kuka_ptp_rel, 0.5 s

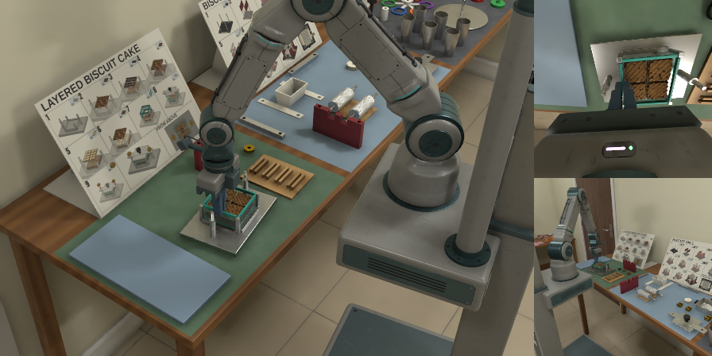R joints -21 35 4 119 -3 26 28, 458 183 875, 0 2 -100, -2 -100 -2, 3. Torso joints 555. Base. Camera -145 1244 1982, 32 -70 -64, -91 -42 1

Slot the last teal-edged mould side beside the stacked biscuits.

PTP_REL {A1 -0.10, A2 0.48, A3 -0.11, A4 0.00, A5 -0.05, A6 -0.46, A7 0.08}
GRIP(18.0)
